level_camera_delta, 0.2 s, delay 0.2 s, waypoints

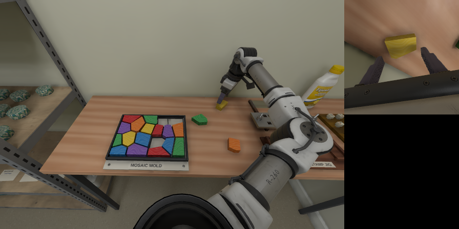R 269 440 567, -10 99 9, -63 1 -78, 79. Base. Camera 502, 0 71 70, 100 0 0

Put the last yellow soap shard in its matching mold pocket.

R498509500500500500500 B500500500
